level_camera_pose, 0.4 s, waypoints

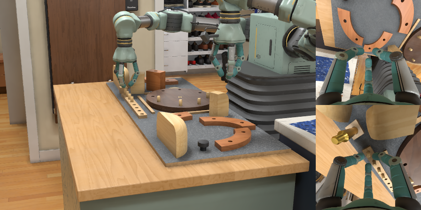R -132 410 1729, -1 100 0, 71 1 -70, 23, tips 0 -20 147, 17 10 146, -17 10 146. L 209 278 1306, 0 100 1, -87 0 49, 24, tips 0 20 147, 17 -10 147, -17 -9 147. Base. Camera 479, 0 28 96, 100 0 0
R467602682499600500571501430023t500500500i500500500m500500500 L552570577500600501413500549024t500500500i500500500m500500500 B500500500

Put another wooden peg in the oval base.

R467609682500600500571499430023t500501500
